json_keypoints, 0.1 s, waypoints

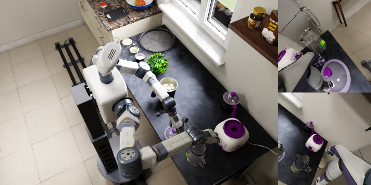R 372 -503 1188, 0 0 -100, 100 0 0, 96, tips 15 -12 123, 21 106 124, 4 106 125, -13 107 122, -28 104 102. L 383 -238 858, 0 0 -100, -9 100 0, 65, tips 15 -7 124, 21 -86 126, 4 -87 125, -12 -87 122, -28 -89 109. Base. Camera -127 -844 2359, 24 55 -80, 89 -46 -5
{"right": {"points": [371.7, -502.6, 1307.6, 313.7, -502.6, 1187.6, 429.7, -502.6, 1187.6], "thumb": [14.9, -12.0, 123.1], "index": [21.1, 105.6, 124.2], "middle": [3.9, 106.3, 125.3], "ring": [-12.6, 106.7, 121.6], "little": [-28.1, 104.4, 102.2]}, "left": {"points": [383.0, -237.9, 978.2, 379.5, -196.0, 858.2, 387.0, -280.2, 858.3], "thumb": [14.7, -7.1, 124.4], "index": [20.9, -86.2, 125.8], "middle": [4.1, -87.1, 125.4], "ring": [-12.4, -87.1, 121.6], "little": [-27.6, -89.2, 109.2]}, "base": [0.0, 0.0, 0.000]}

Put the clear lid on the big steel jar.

{"right": {"points": [371.6, -502.6, 1306.8, 313.7, -502.5, 1186.8, 429.7, -502.5, 1186.8]}, "left": {"points": [383.6, -238.7, 966.2, 379.4, -195.9, 846.3, 388.1, -280.4, 846.0], "thumb": [14.8, -6.8, 124.4], "index": [20.9, -86.4, 125.8], "middle": [4.1, -86.8, 125.3], "ring": [-12.5, -87.7, 121.6], "little": [-27.6, -89.4, 109.3]}}
